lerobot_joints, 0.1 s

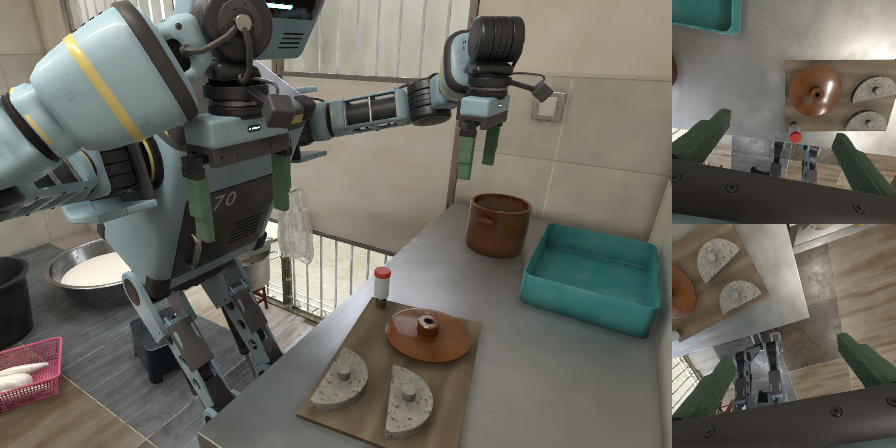R joints 132 49 -71 108 110 -115 65, 432 -250 346, 0 0 -100, 0 -100 0, 110. L joints 128 28 -71 76 95 -115 51, 560 185 336, 0 0 -100, 0 -100 0, 110. Torso joints 409. Base. Camera 804 -565 540, -55 73 -40, 80 60 1
{"right_j1.pos": 131.6, "right_j2.pos": 49.2, "right_j3.pos": -70.7, "right_j4.pos": 107.7, "right_j5.pos": 110.4, "right_j6.pos": -115.3, "right_j7.pos": 64.9, "right_grip.pos": 100, "left_j1.pos": 127.6, "left_j2.pos": 27.7, "left_j3.pos": -71.3, "left_j4.pos": 76.2, "left_j5.pos": 94.5, "left_j6.pos": -115.3, "left_j7.pos": 51.1, "left_grip.pos": 100, "t1.pos": 409.1, "forward.pos": 0.0, "left.pos": 0.0, "turn_left.pos": 0.0}

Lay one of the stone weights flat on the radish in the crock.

{"right_j1.pos": 131.6, "right_j2.pos": 49.2, "right_j3.pos": -70.7, "right_j4.pos": 107.8, "right_j5.pos": 110.5, "right_j6.pos": -115.3, "right_j7.pos": 64.9, "right_grip.pos": 100, "left_j1.pos": 127.6, "left_j2.pos": 27.8, "left_j3.pos": -71.3, "left_j4.pos": 76.3, "left_j5.pos": 94.5, "left_j6.pos": -115.3, "left_j7.pos": 51.1, "left_grip.pos": 100, "t1.pos": 409.0, "forward.pos": 14.8, "left.pos": -25.0, "turn_left.pos": 0.5}
